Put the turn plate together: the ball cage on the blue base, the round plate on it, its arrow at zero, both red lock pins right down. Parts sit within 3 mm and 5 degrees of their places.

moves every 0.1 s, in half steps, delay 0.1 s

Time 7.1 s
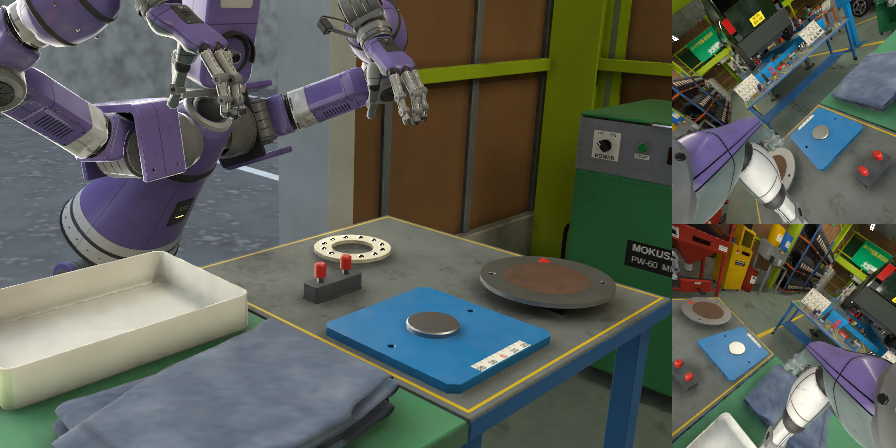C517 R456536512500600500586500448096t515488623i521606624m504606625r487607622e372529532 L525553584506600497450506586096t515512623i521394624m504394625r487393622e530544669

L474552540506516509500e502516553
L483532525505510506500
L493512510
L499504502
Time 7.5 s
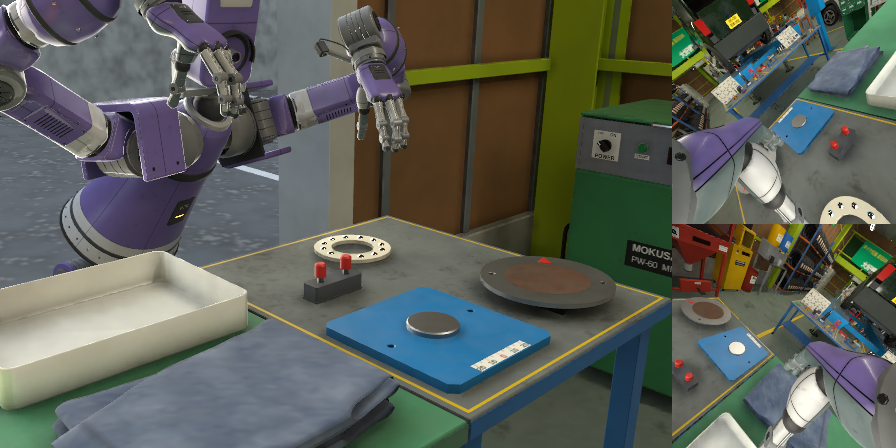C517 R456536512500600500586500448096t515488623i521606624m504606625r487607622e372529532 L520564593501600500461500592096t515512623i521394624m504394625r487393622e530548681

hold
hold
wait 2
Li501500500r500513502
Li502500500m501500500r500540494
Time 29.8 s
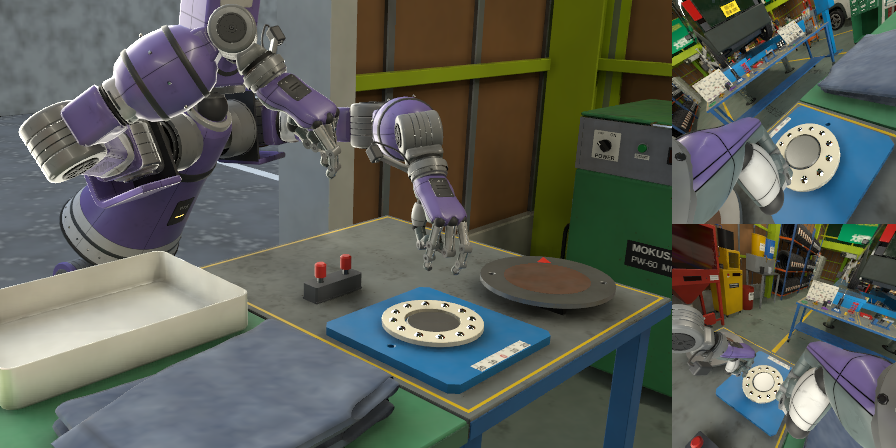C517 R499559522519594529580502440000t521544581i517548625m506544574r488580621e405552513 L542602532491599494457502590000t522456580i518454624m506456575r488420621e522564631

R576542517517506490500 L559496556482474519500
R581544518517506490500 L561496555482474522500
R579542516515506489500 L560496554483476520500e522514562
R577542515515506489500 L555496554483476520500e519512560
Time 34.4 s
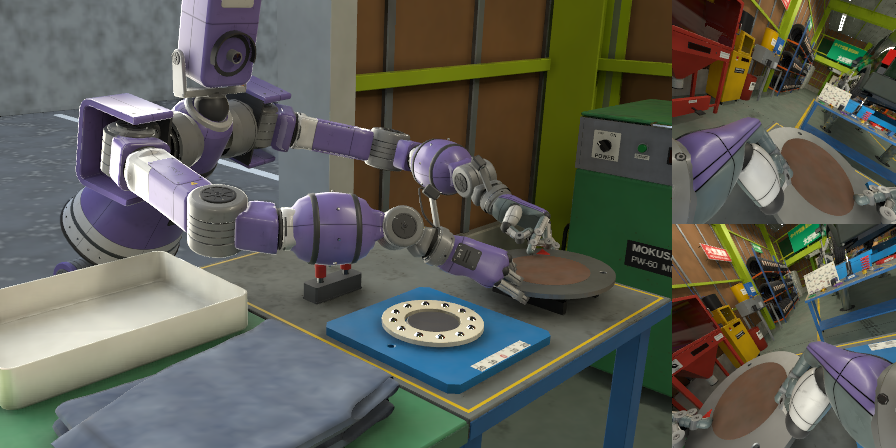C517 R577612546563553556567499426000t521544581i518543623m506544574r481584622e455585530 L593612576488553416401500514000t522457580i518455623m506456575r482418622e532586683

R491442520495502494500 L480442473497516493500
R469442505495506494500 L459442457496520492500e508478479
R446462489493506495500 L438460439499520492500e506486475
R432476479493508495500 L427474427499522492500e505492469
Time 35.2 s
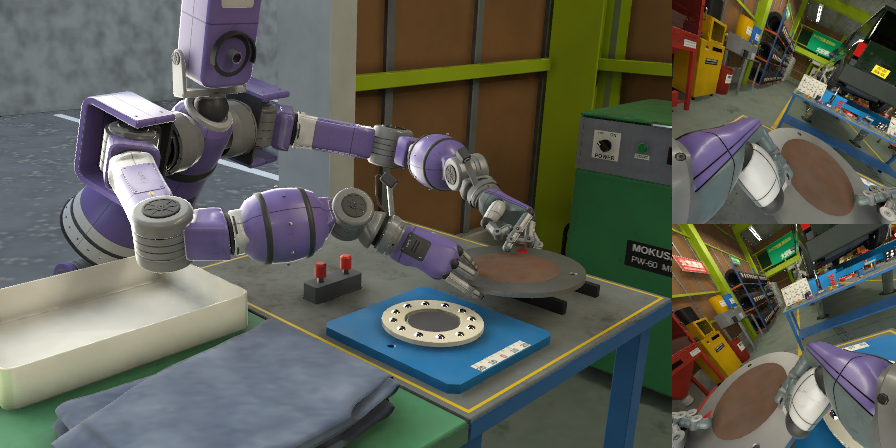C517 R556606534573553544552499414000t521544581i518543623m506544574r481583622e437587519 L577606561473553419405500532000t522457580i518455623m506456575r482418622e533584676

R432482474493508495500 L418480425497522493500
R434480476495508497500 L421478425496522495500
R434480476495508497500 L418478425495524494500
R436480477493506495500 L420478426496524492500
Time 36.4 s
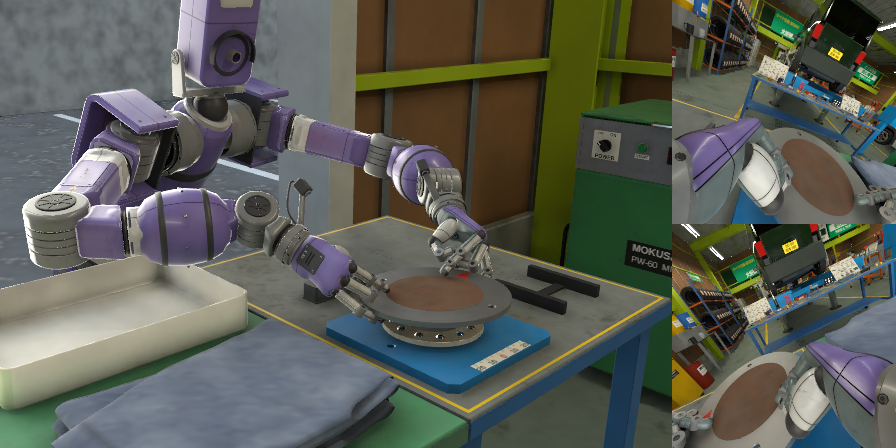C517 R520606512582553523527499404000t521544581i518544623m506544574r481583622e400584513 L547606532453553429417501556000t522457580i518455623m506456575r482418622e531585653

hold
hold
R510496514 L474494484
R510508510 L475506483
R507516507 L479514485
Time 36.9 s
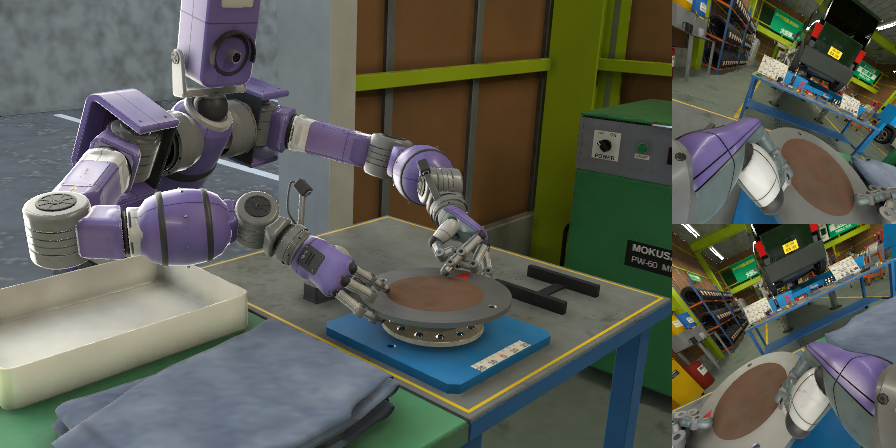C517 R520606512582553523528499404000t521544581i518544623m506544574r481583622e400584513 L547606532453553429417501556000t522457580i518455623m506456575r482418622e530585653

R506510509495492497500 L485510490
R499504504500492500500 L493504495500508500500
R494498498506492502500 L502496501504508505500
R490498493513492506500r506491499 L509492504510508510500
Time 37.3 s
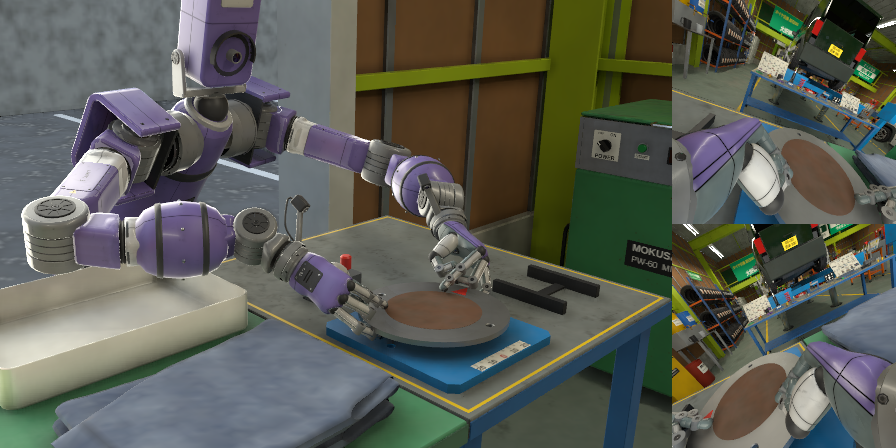C517 R519612511581553525529501404000t521544581i518545623m506544574r483582622e399586513 L548612531451552430418499557000t522457580i518455623m506456575r483420622e529588651

R484498488519492508500 L516492509512508514500i499497501r505508499
R478496482522492511500 L527492514517508517500i499498501
R473494476522492513500r501494499 L532490517517508517500i499497501r502508499
R470490477515496510500r500495500 L534488524512504511500
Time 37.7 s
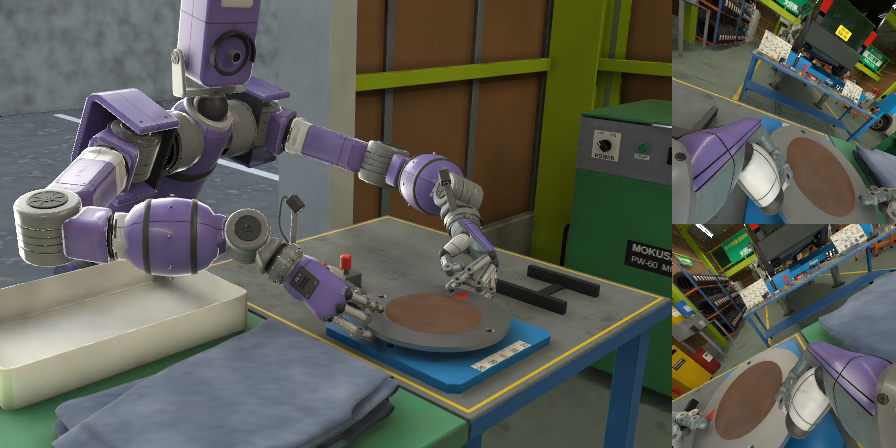C517 R517612509578551537534516407000t521544581i517547624m506544574r489578622e396582513 L550613533441551438422483561000t522456580i517454624m506456575r489421622e528588646

R475488483502498504500 L527488521506502502500
R489480488487494505500 L515484513503504485500
R502466490473488510500 L503478502505506472500
R516468484466486513500 L494476501507508466500e511468515
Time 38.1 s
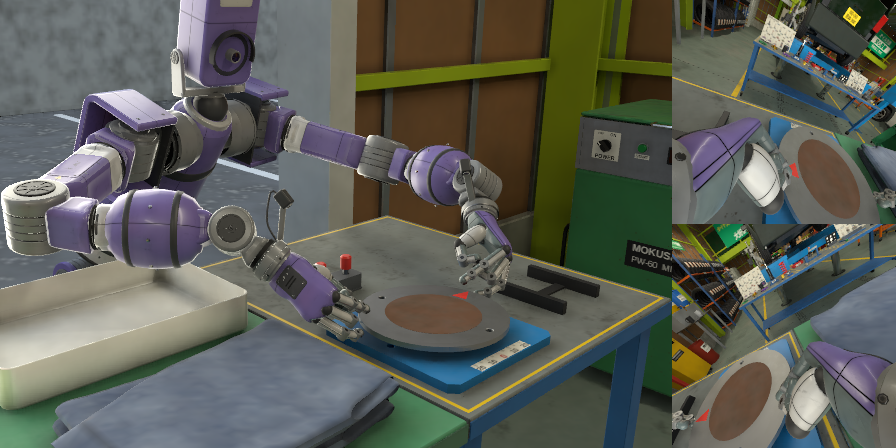C517 R512610505573554541536521409000t521544581i517548624m506544574r489573622e393579513 L556610537438554443424479562000t522456580i517452625m506456575r489429621e528584644

R524482476466488513500 L491480506505508465500e514468522
R528492471466486513500 L489484509505506465500
R529496469468486511500e539490496 L485488511505506465500
R529498469468486511500 L481492513505508465500
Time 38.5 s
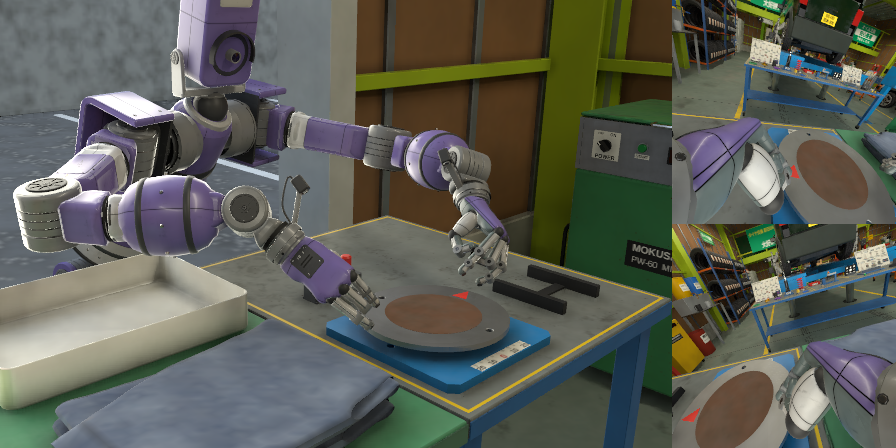C517 R516606500564570533544502410000t521544581i517548624m506544574r489573622e399578512 L555606538452571448424495565000t522456580i517452625m506456575r489429621e530578648

R529496469466488513500 L481496513507508466500
R530498472466488513500 L481496513506508467500
R531496470468486511500 L479496512506508467500
R528498471468486511500 L480500515507508466500
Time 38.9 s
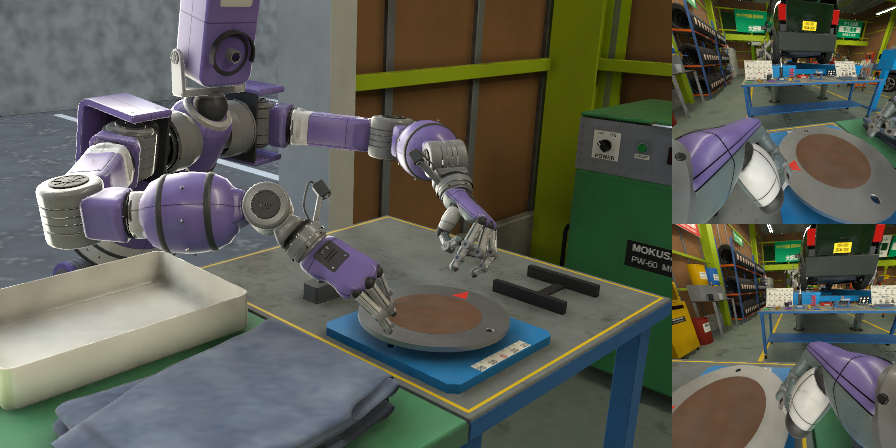C517 R522606493554582521553486417000t521544581i517548624m506544574r489573622e408576512 L551606541469583454429512569000t522456580i517452625m506456575r489429621e532574654

R528498471465486512500 L481502513505508465500
R528498471465488512500 L484506513505506465500
R530500472468488511500 L482510512507506466500
R530504472468486511500 L484514508507508466500
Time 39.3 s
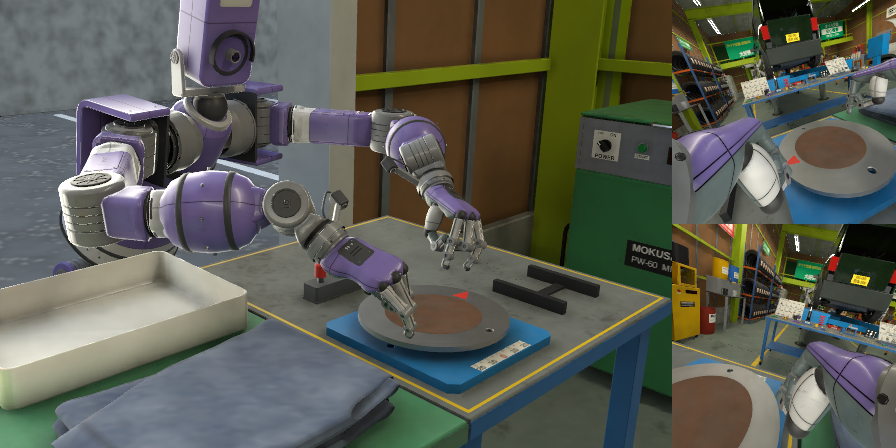C517 R528606486545589505564472428000t521544581i517548624m506544574r489573622e416576512 L548606544489590458437526573000t522456580i517452625m506456575r489429621e533571658

R526510474468486511500 L488516506506508467500e501498506
R520520482468488511500e524498504 L490520503506508467500
R512530489468488511500e518502503 L492520501506506467500
R508538496477490508500e510510502 L494528501504504476500
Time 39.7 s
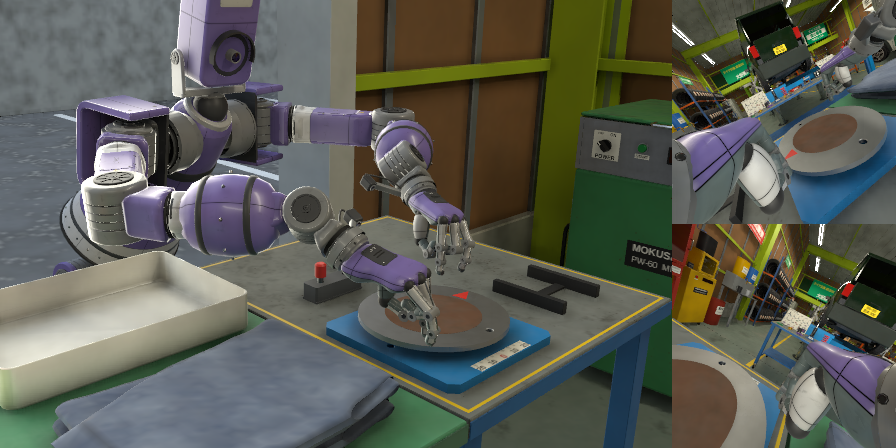C517 R533608480537592487573463443000t521544581i517548624m506544574r489573622e423575513 L547610546510592463449537578000t522456580i517452625m506456575r489429621e533571659

R501540498488496504500 L498530499502502490500
R500524500 L500522500
hold
R500498500500500500500
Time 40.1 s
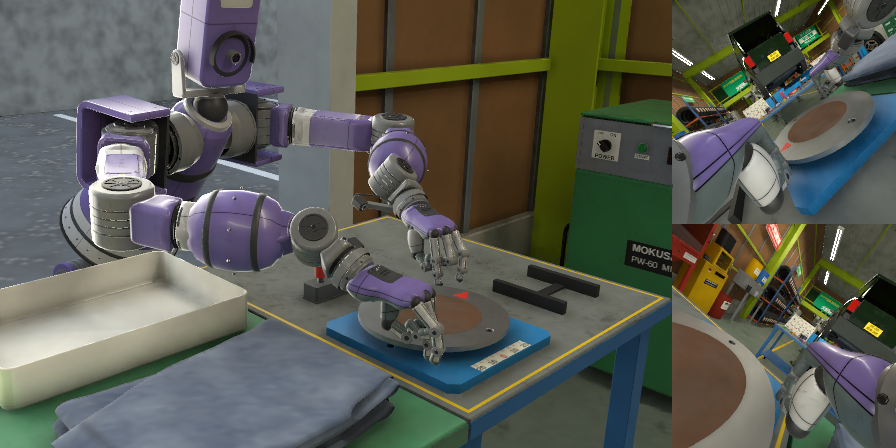C517 R534616479534591478577459451000t521544581i517548624m506544574r489573622e424578514 L546615546519591465455540580000t522456580i517452625m506456575r489429621e533575658

hold
hold
R502500511 L498500489
R502500521 L494500477
R496500527 L496500468
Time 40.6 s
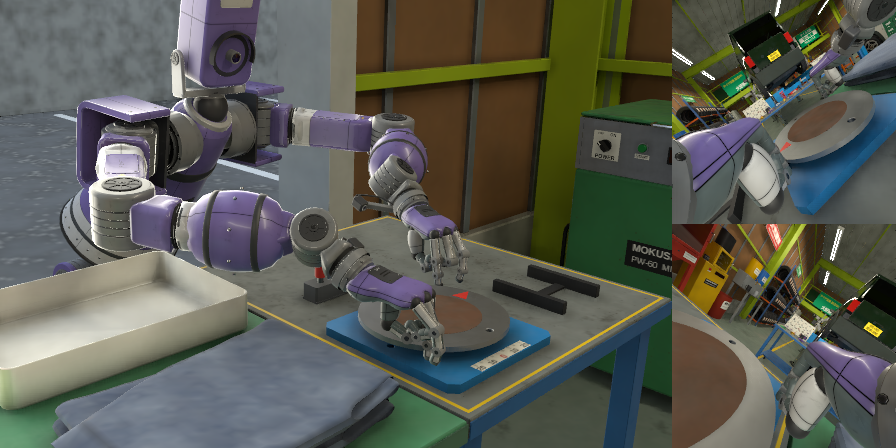C517 R534615480534591478577459451000t521544581i517548624m506544574r489573622e424578514 L546615545519591464455540580000t522456580i517452625m506456575r489429621e533575657

R490500525 L503500468
R481500523 L514500473498502499500
R472502522 L522500479
R466500525 L532500479e495492479
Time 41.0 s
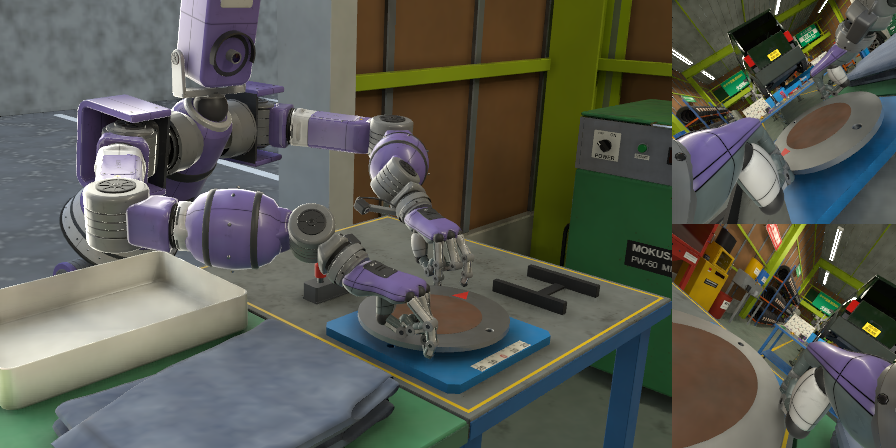C517 R531615484534591477576459450000t521544581i516557627m506544574r489573622e421578513 L548615541520591465455540580000t522457580i519463620m506456575r489429621e532575652

R468500529 L535500478e494488474
R469500534 L536500474
R468500539 L536500469
R470500543 L531500463
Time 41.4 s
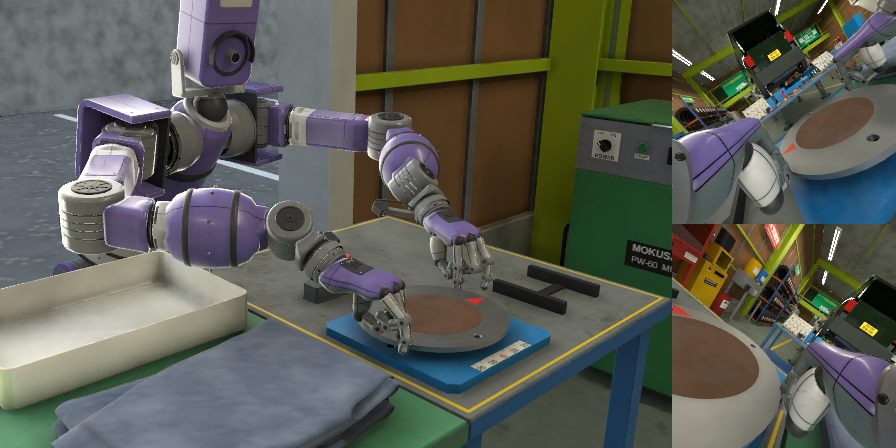C517 R523615487534591477576459450000t521544581i516556627m506544574r489573622e412578512 L556615537520591465455540580000t522457580i519461621m506456575r489429621e531573649

R472500546 L529500459
R478502548 L521500456
R483502549e486494500 L515500457i499494502
R488502548 L508498457
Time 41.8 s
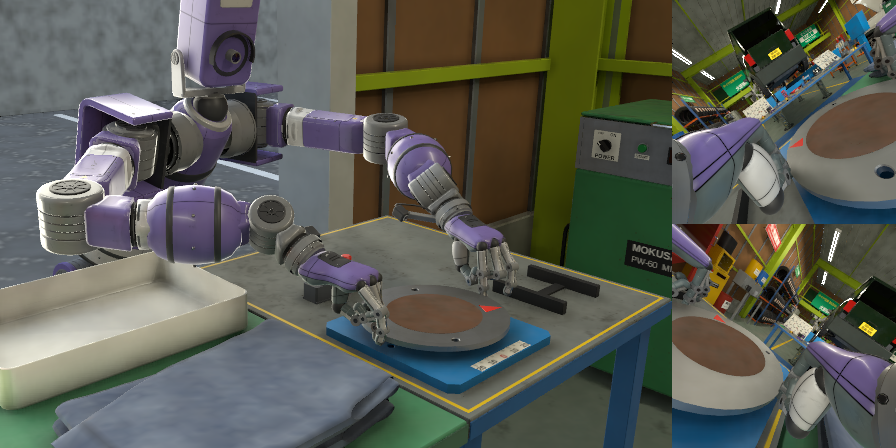C517 R516615494534591477576459450000t521544581i517549625m506544574r489573622e405579512 L564615531520591465455540580000t522456580i518456623m506456575r489429621e528573640

R493502541 L503498461
R496502527 L498498474
R496502512 L497498490
R483502500 L512498501
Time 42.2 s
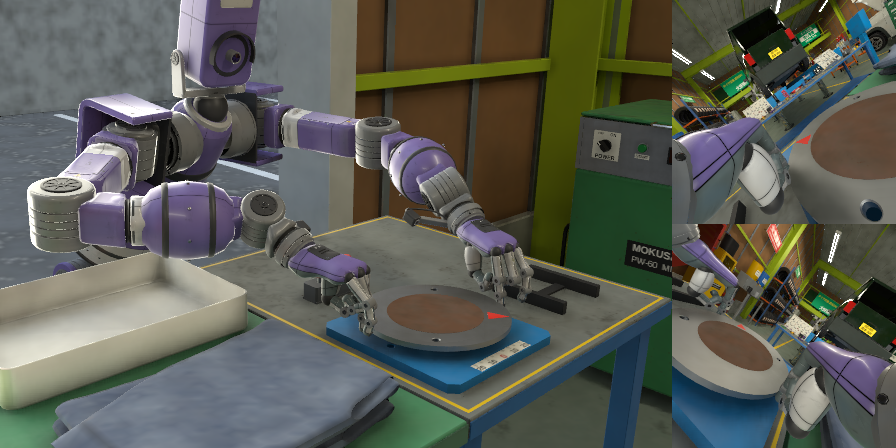C517 R512615500534591477576459450000t521544581i518546624m506544574r489573622e402578512 L568615526520591465455540580000t522456580i517449625m506456575r489429621e524573632

R474502489 L523498509
R492502460 L509500533e520486534
R524502438 L479502558e539478576
R546500435 L457502568
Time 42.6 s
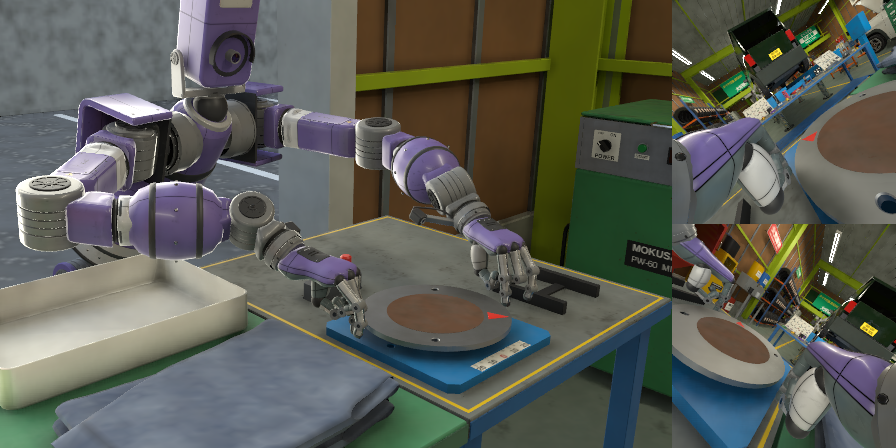C517 R509615497534591478577459451000t521544581i517548624m506544574r489573622e399577512 L570615528520591464456541580000t522456580i517451625m506456575r489429621e525573635

R555500443 L445500561
R563498449 L436500553502500501500
R563498456 L437500544
R542498476 L458500524
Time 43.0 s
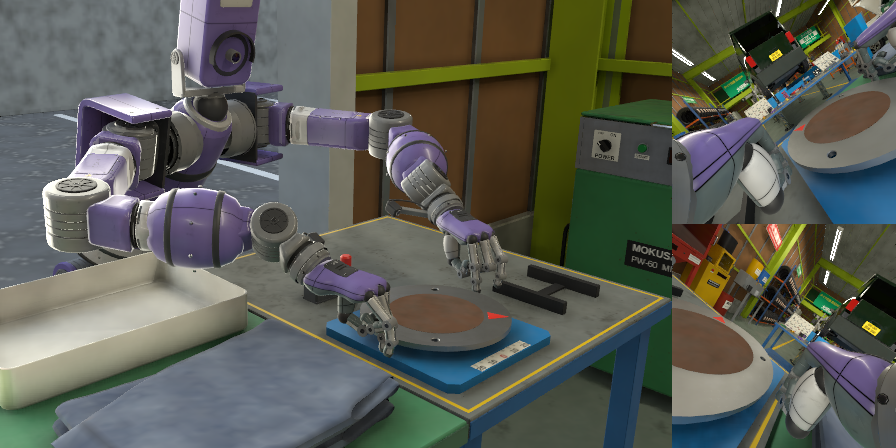C517 R520616484534592478577460451000t521544581i517548624m506544574r489573622e410578512 L559615541520591464456541580000t522456580i517451625m506456575r489429621e532572652

R516500492 L484500508
hold
hold
R507500515e506492499 L495500489
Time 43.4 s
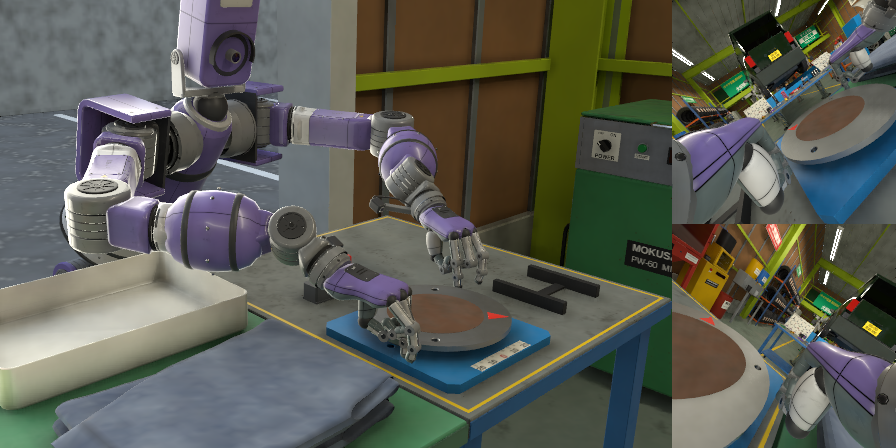C517 R526615481534591478577459451000t521544581i517548624m506544574r489573622e415578512 L554615544520591464455541580000t522456580i517451625m506456575r489429621e533573656

R513500526e512496501 L493500478e496494478
R514498529 L494500471e494494471
R504500525 L499498470e492496470
R487500525 L507500473e492500473
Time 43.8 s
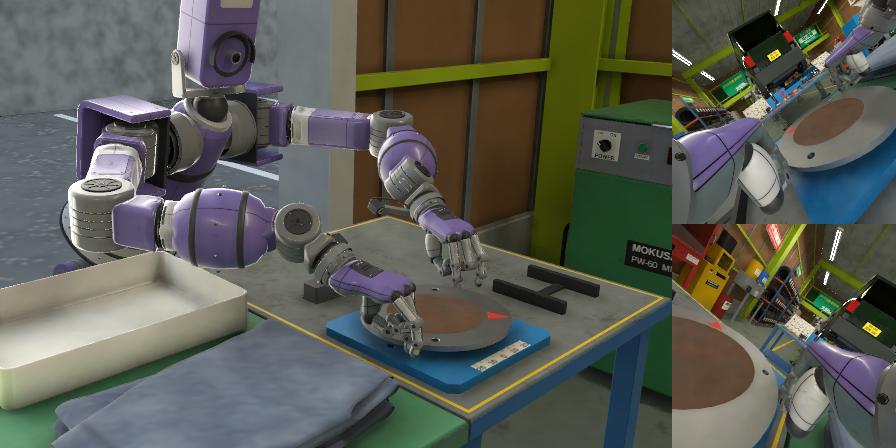C517 R528615485534591478577459451000t521544581i517548625m506544574r489573622e417578512 L554615541520591465455540580000t522456580i517453624m506456575r489429621e532572653

R475500529 L515500472e491498474
R468500531 L522500469e490498466
R469500537 L524500466e486498464
R474500538 L521500466e486498461
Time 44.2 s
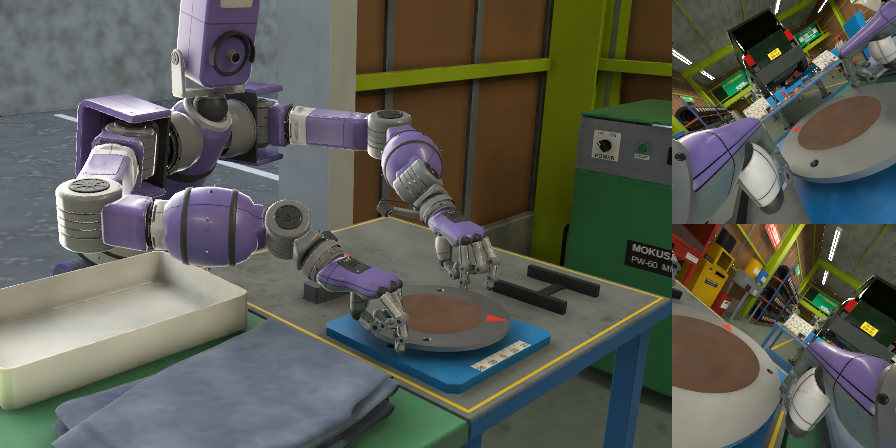C517 R522615488534591477576459450000t521544581i516555626m506544574r489573622e411578512 L558615537520592465455540580000t522456580i519461621m506456575r489429621e530572648

R482500536 L515500469e486498464
R493500527 L504500476
hold
R506500512
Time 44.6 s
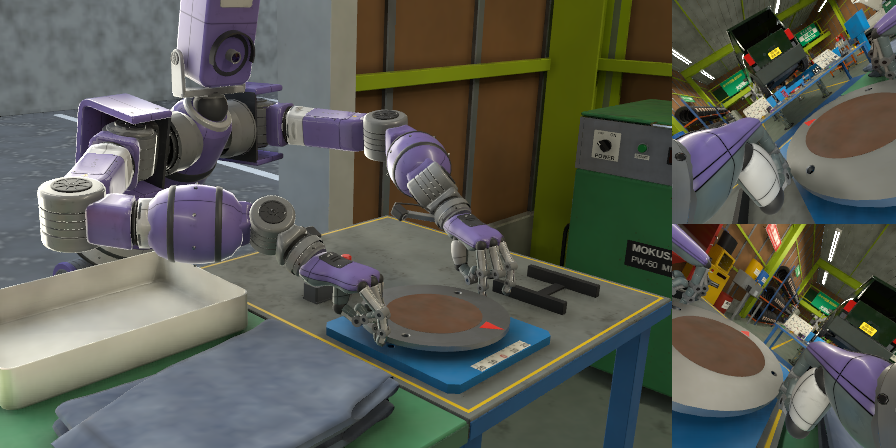C517 R517615493534591477576459450000t521544581i517549625m506544574r489573622e406578512 L563615532520592465455540580000t522456580i518455623m506456575r489429621e528571642

hold
R506500512 L491500489
R500500517 L495500482
R495500521 L498500474
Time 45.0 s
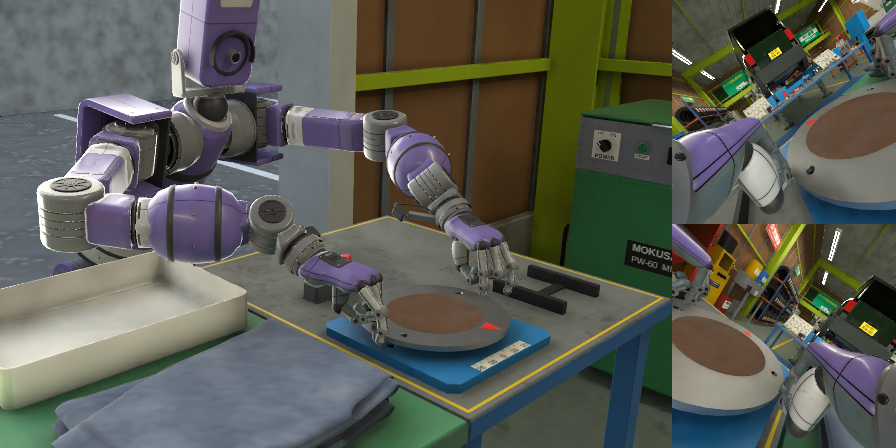C517 R516615493534591477576459450000t521544581i517549625m506544574r489573622e406578512 L564615532520592465455540580000t522456580i518456623m506456575r489429621e528571641

R496500524 L498500472
R497500525 L497500473
R501500520 L494500481
L490500486497502500500
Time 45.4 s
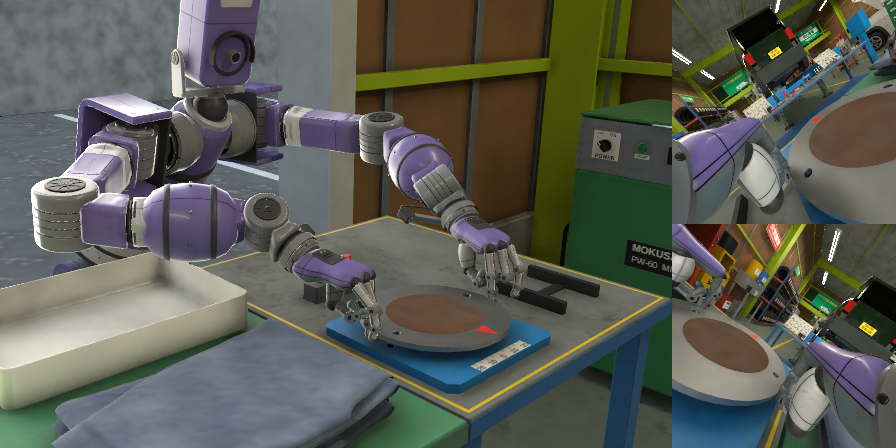C517 R514615496534591477576459450000t521544581i517547624m506544574r489573622e404578512 L566615528520592465455540580000t522456580i517453624m506456575r489429621e526571637

hold
hold
R505500513 L488500486
R503502517 L489500485
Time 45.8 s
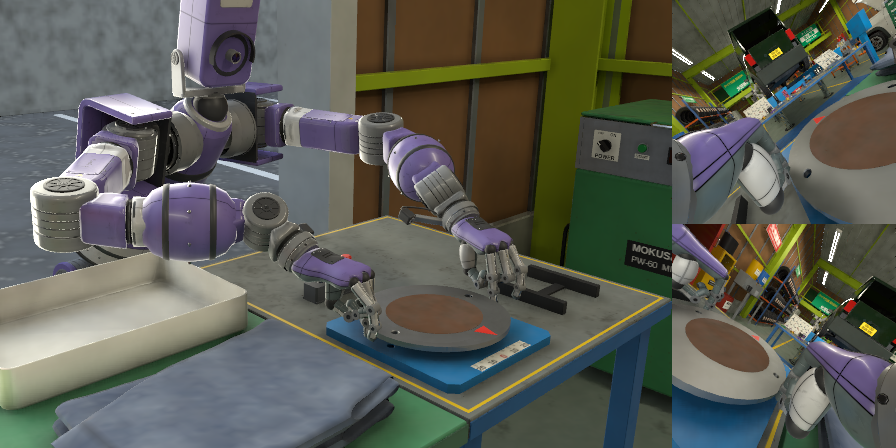C517 R514615496534591477576459450000t521544581i517547624m506544574r489573622e403578512 L566615528520591465455541579000t522456580i517453624m506456575r489429621e526572636

R503502517 L490500483
R503502517 L489500485
L488500486
hold
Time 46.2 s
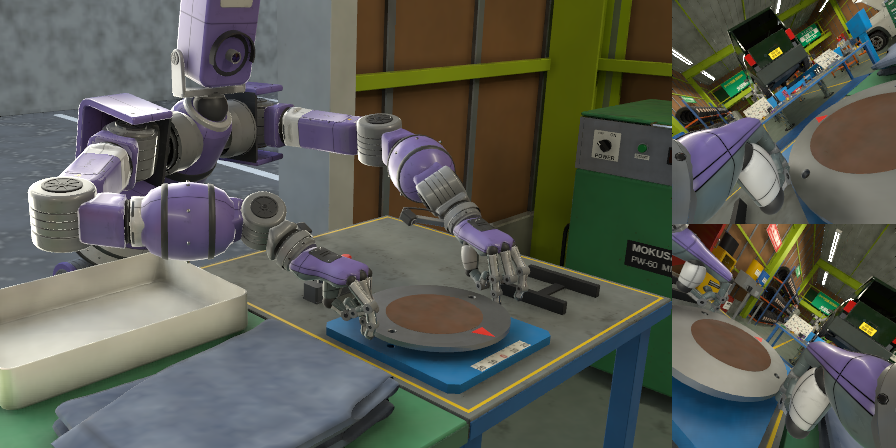C517 R513615498534591477576459450000t521544581i517546624m506544574r489573622e403578512 L567615527520591465455541579000t522456580i517451625m506456575r489429621e525572634

hold
R507502507 L487500494
R504502505 L490500498
R489502502 L502498504
R475496497 L514494508
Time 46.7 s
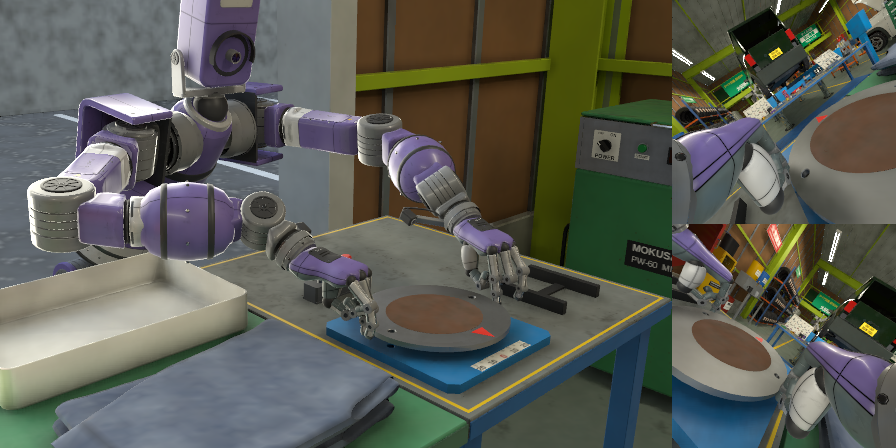C517 R513615498534591477577459450000t521544581i517547624m506544574r489573622e402578512 L567615527520591464455541579000t522456580i517450625m506456575r489429621e525572635

R471472492 L520472509
R481446492 L517446507
R492432494 L509432504e500460503
R498434499 L503434502
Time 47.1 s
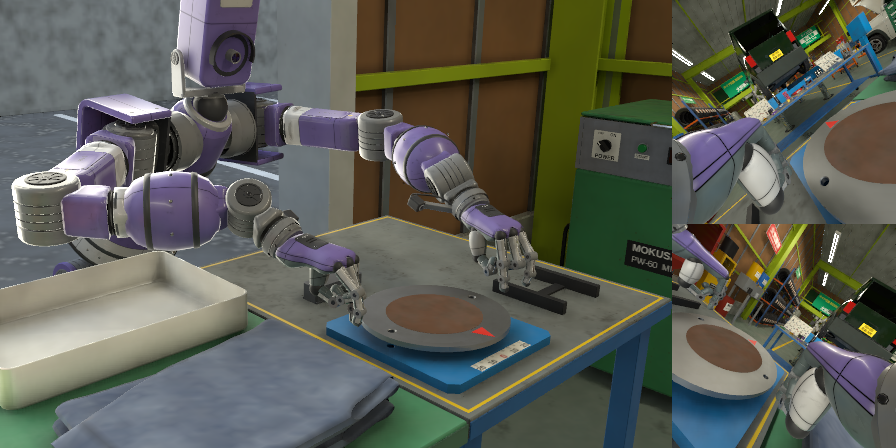C517 R508608497534591478577459451000t521544581i517548624m506544574r489573622e397575512 L570608528520591464456541580000t522456580i517451625m506456575r489429621e525570635

R499460502 L499460502
R500484500 L500486500
hold
hold
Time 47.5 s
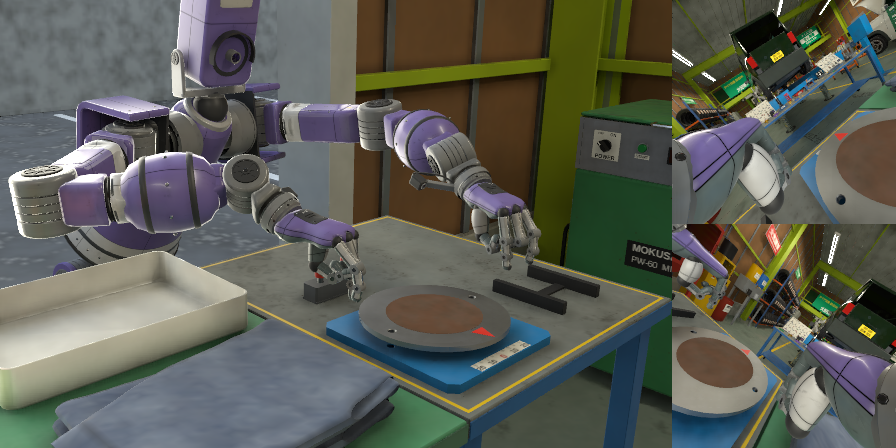C517 R508601497534591478577459451000t521544581i517548624m506544574r489573622e397573512 L570600529520591464455541580000t522456580i517451625m506456575r489429621e525564636

hold
Rt500500507i499509502r500499499
Rt498492529i497528505r500487493
Rt496467542i498546502r500473477
Rt495449534i499547497r501470458
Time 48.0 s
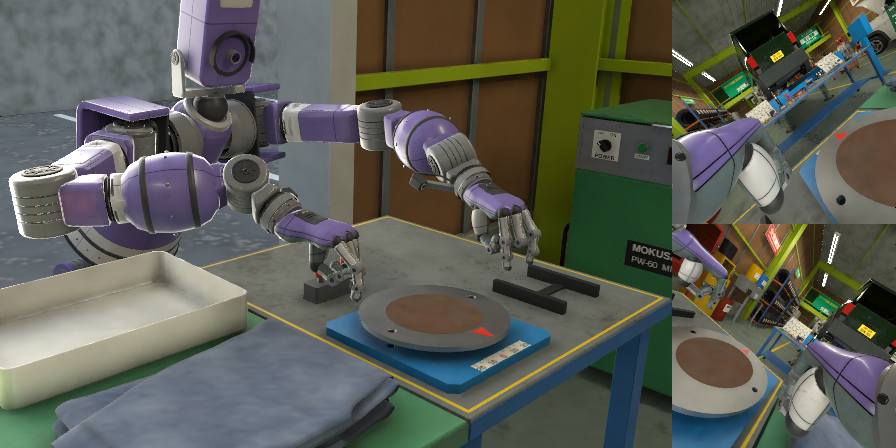C517 R508601497534591478577459451000t521544591i516558627m506544574r489569620e397573512 L570600529520591464456541580000t522456580i517451625m506456575r489429621e525564636

Rt497454515r502483455
Rt498472500r501495470
Ri500505498r500499490
Rr500500496
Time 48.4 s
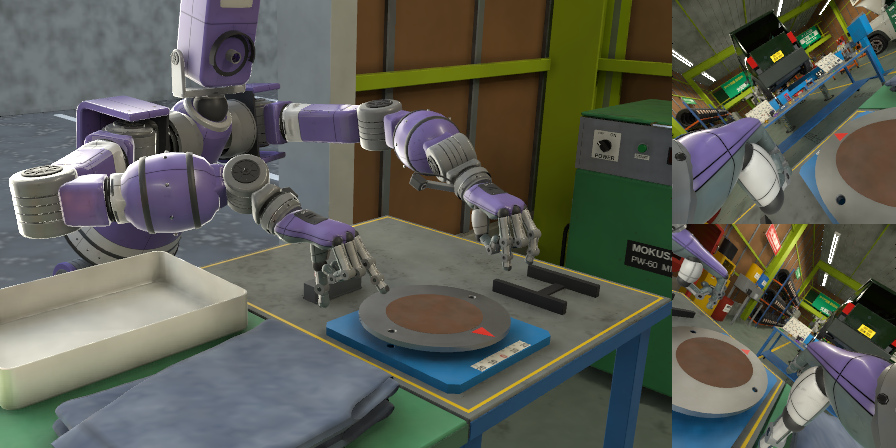C517 R508601497534591478577459451066t516492624i515603625m506544574r490540570e397573512 L570601529520591464456541580000t522456580i517451625m506456575r489429621e525564636

R499498504500498500500t500503501i500497501 L499496502
R496488519501488506500t500510501i500493500 L498484513500496500500
R492480539502478511500t500511501i500489500r500500499 L497472529500492500500
R488482555501470516500t500512500i500490500 L494472550500490500500
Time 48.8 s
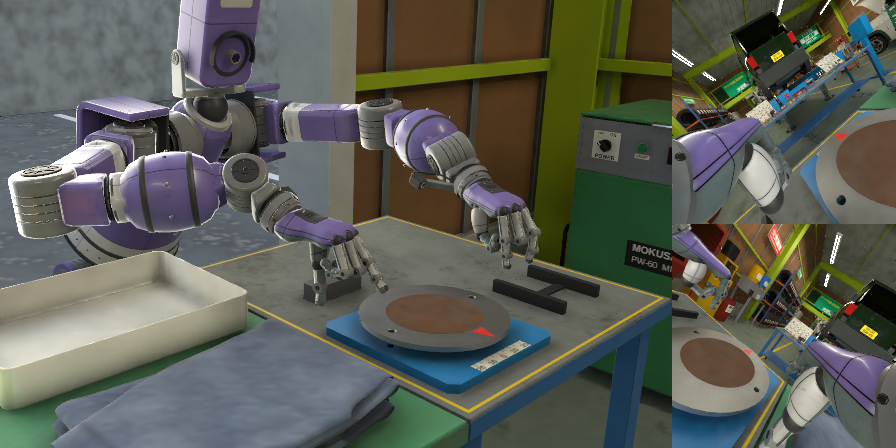C517 R508600498534592479579461453063t515493624i515599626m506544574r490540567e397572512 L570599529520591464455541579000t522456580i517451625m506456575r489429621e526563637

R486494566501468516500t500510500i500489500e494484501 L492480563500490500500
R485498573503468517500t500511500i500488500e497484500 L493484573502488501500
R484498575503468517500t500512500i500489500 L491484575502488501500
R484498575503466517500t500510500i500489500 L491486575502488501500
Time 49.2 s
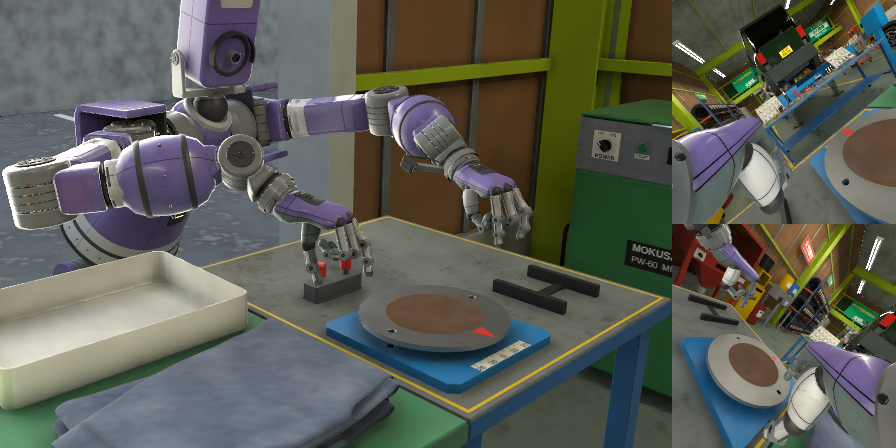C517 R505598512527595487591470472042t515507625i515583626m506544574r490540566e395569512 L569594542523591466449541575000t522456580i517451625m506456575r489429621e530558651

R485500573503466517500t500510500i500489500 L491488575502490501500e511488569
R485500573503466517500t500509500i500494500 L491488575500490500500e507486571
R485498573503468517500t500501499i500495499 L491486572500488500500e503484568
R487498574503468517500t501515496i502482495m500500498r500500498 L491488569502488501500
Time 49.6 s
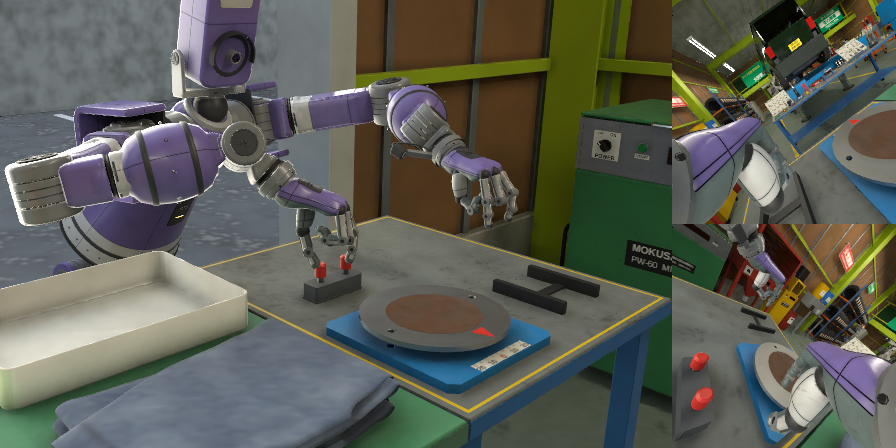C517 R501598528518598494598482495023t515520625i515571626m506543574r490540566e397568512 L567591558526591468443542571000t522456580i517451625m506456575r489429621e533556666

R487502574503466517500t500503500i500499500m501500500r501500500 L492488567502490501500
R487516567503466517500t500509499i500493499m500500499r500500499 L493492561502492501500
R489528558503470517500t501517496i502487496m500500497r500500498 L495490553502492501500
R494542537504476512500t499497501i499505501m500500501r500500501 L495490545502492501500
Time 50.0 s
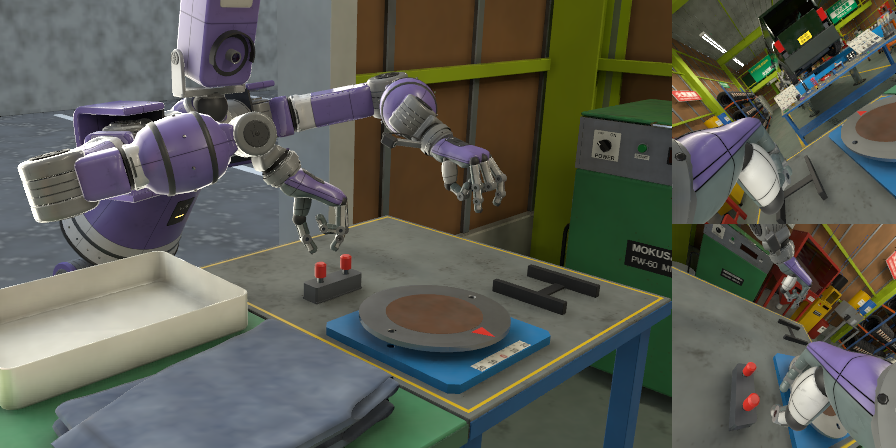C517 R497599543507600498598494519012t516527624i516564624m507543573r490540565e403567511 L565589572528591470437541566000t522456580i517451625m506456575r489429621e532554679

R497550515501484508500m500500502 L496492541502494501500
R500548503t499488503r500500502e503510500 L495494535500494500500
R500534500502498501500 L495496528
R500518500 L498498516
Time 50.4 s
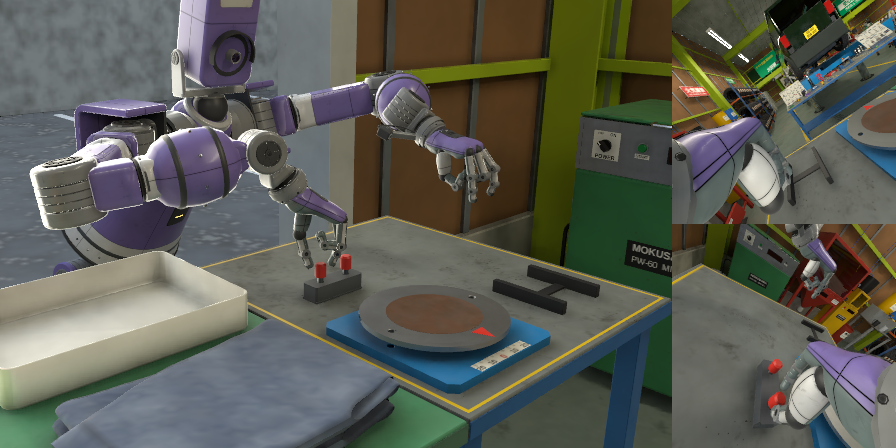C517 R496608548500600499595500531015t515526624i515568625m506543574r490540566e406569511 L564587581530591472434541563000t522456580i517451625m506456575r489429621e531554686

L501498506502498501500
L500500500
hold
Rt500504500i500497500
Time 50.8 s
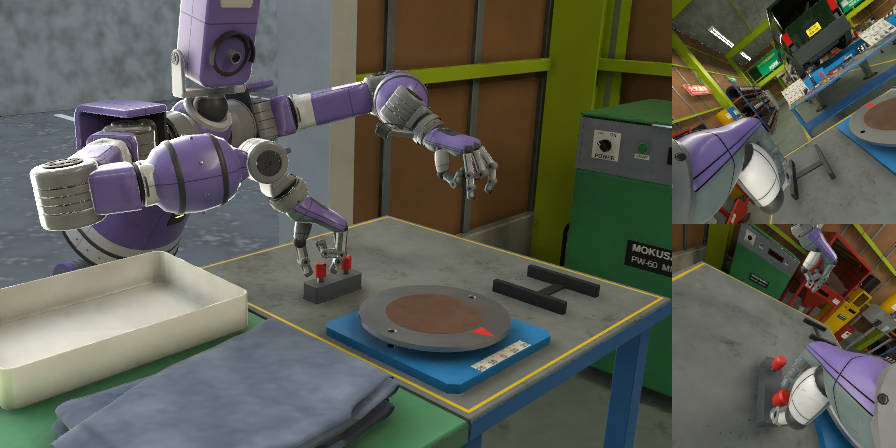C517 R496611548500600500595500532017t515525625i515569625m506543574r490540566e405570511 L564587583530591472433541562000t522456580i517451625m506456575r489429621e531554688

Rt500506500i500495500
R500500497t500506500i500495500
Rt500505500i500494500
Rt500505500i501494500
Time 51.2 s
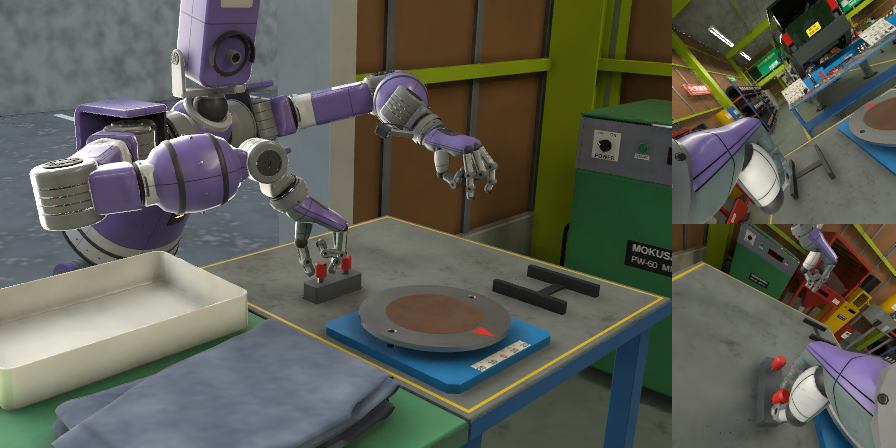C517 R496611548500600500595500532009t515530625i515565626m506543574r490540566e405570511 L564587583530591472433541562000t522456580i517451625m506456575r489429621e531554688

Rt500501500i500498500
Rt501505498i501495498m500500499r500500499
Rt501510497i501491497m500500497r500500497
Rt501513496i502489496
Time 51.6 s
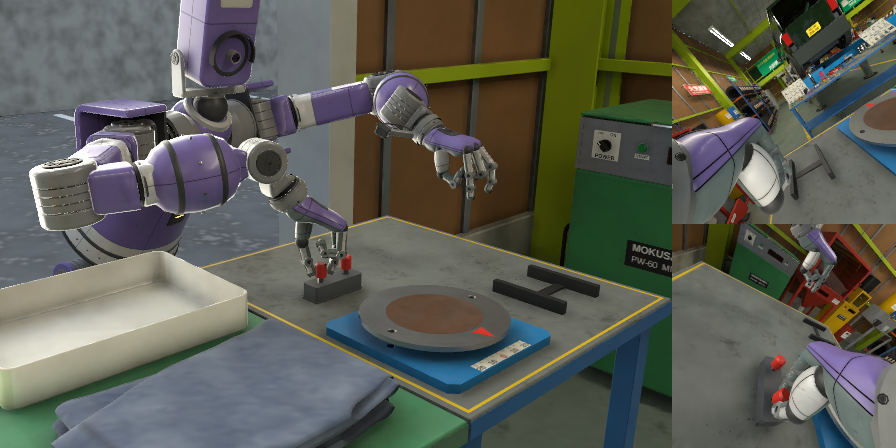C517 R496611548500600500595500532007t515531625i515562626m506543574r490540566e405570511 L564587583530591472433541562000t522456580i517451625m506456575r489429621e531554688

Rm500500497r500500497
Ri502489497m500500497r500500497
Rm500500497r500500497
Rm500500497r500500497
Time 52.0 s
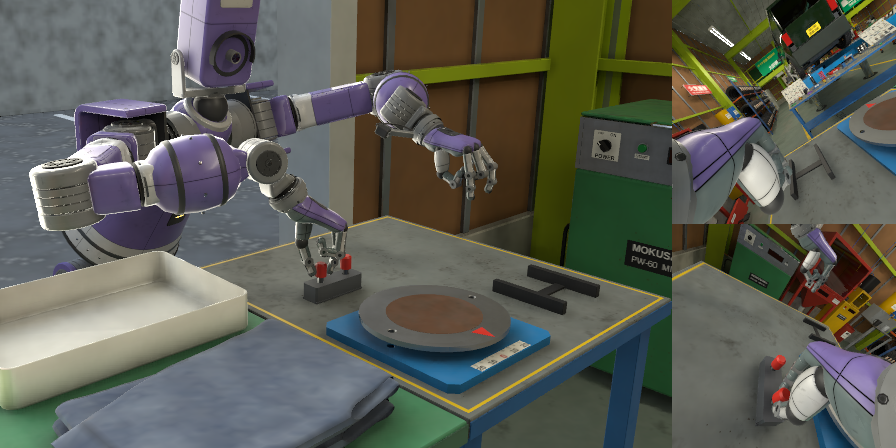C517 R496611548500600500595500532006t515532624i516562625m507544570r490540562e405570511 L564587583530591472433541562000t522456580i517451625m506456575r489429621e531554688

hold
R500496500m500500497r500501497
R500480500
R500460500t502512497m500500497r500501498
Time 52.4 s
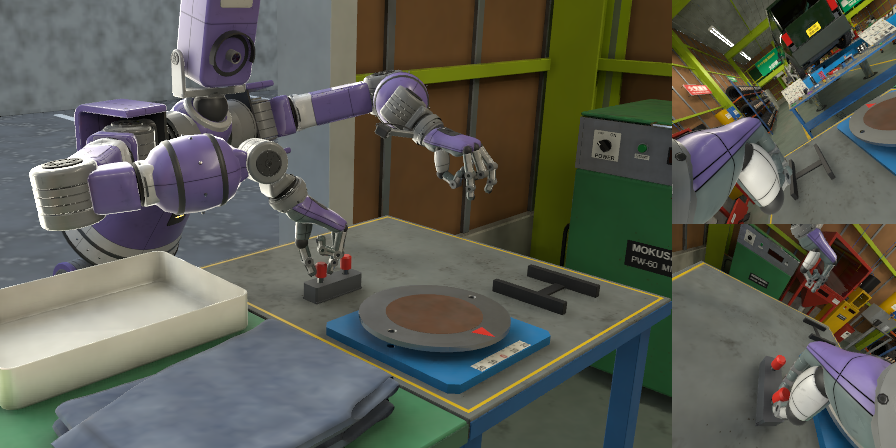C517 R496610548500600500595500532006t515532624i516562626m507544567r490540559e405570511 L564587583530591472433541562000t522456580i517451625m506456575r489429621e531554688

R500438500500506500500
R507426497500514500500m500501498r500501499
R534432490499524502500
R563450480499530502500e560468505
